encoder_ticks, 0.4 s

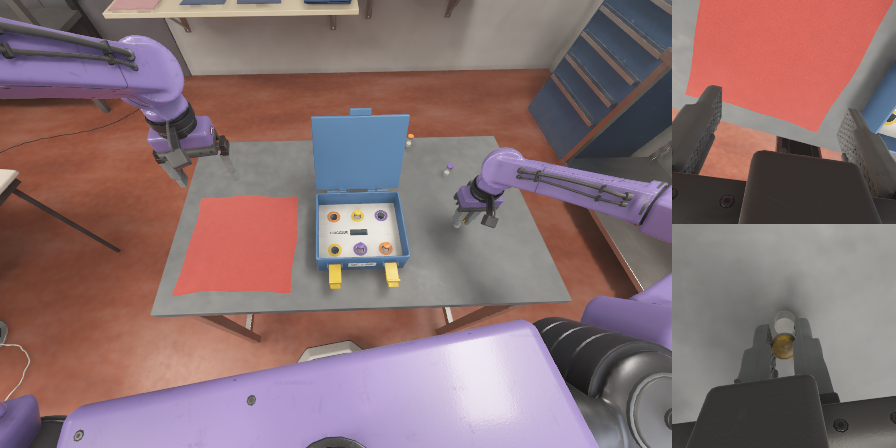R joints 114 78 39 105 -72 -74 54, 433 -426 40, 0 0 -100, -14 -99 0, 18. L joints 151 7 16 99 1 -65 38, 513 184 254, 0 0 -100, 0 -100 0, 94. Torso joints 835. Base. Head -10 60. Camera 116 -12 674, 49 -9 -87, -17 -98 0
3350,2939,2496,3243,1232,1206,2663,18,3764,2133,2225,3169,2059,1304,2477,94,835,0,0,2048,1935,2730

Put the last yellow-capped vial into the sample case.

3408,2951,2506,3304,1261,1123,2738,12,3764,2133,2224,3170,2058,1305,2477,94,835,0,0,2048,1935,2730
